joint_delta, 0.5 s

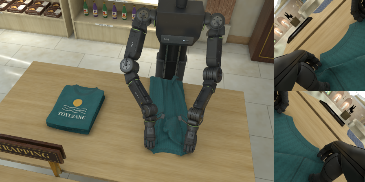R joints 47 16 -66 54 27 -42 40, 634 -100 819, 0 0 -100, 99 14 0, 45, tips 13 11 104, 18 68 105, 3 68 105, -11 69 102, -23 70 92. L joints 37 6 -36 53 12 -47 22, 635 96 819, 0 0 -100, -99 14 0, 44, tips 13 -11 105, 17 -68 105, 3 -68 105, -11 -68 102, -23 -70 92. Torso joints 834. Base. Camera 1444 -112 2055, -70 -7 -71, -11 99 1

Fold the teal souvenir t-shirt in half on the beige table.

R500497500492500505498501t500500500i500500500m500500500r500500500l500500500 L503496500485499510499499t500500500i500500500m500500500r500500500l500500500 B500500500
